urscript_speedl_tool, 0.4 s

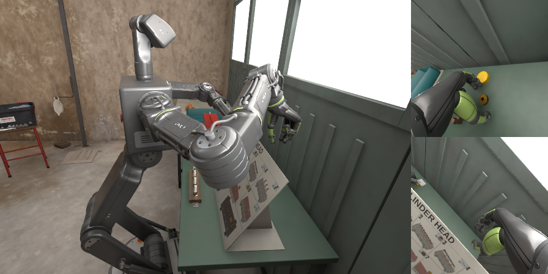R 249 268 612, -1 100 0, 94 1 33, 25, tips 15 27 124, 24 67 126, 6 67 125, -10 40 66, -21 39 60. L 272 555 1021, 3 100 2, -71 4 -71, 64, tips 15 -7 124, 24 -86 125, 6 -86 125, -10 -40 66, -21 -39 60. Base. Camera 1403, 1 40 92, 100 -3 0

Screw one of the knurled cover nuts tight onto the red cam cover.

speedl(in_tool([0.000, 0.000, 0.000, 0.00, 0.00, 0.00]), a=5) # right
rq_move(189) # right
set_thumb([0.000, 0.000, 0.000]) # right
set_index([0.000, 0.000, 0.000]) # right
set_middle([0.000, 0.000, 0.000]) # right
set_ring([0.000, 0.000, 0.000]) # right
set_little([0.000, 0.000, 0.000]) # right
speedl(in_tool([-0.001, 0.000, 0.030, 0.00, 0.00, 0.00]), a=5) # left
rq_move(124) # left
set_thumb([-0.001, -0.008, 0.000]) # left
set_index([0.000, 0.012, 0.000]) # left
set_middle([0.000, 0.013, 0.000]) # left
set_ring([0.000, 0.000, 0.000]) # left
set_little([0.000, 0.000, 0.000]) # left
set_base([0.000, 0.000, 0.000])
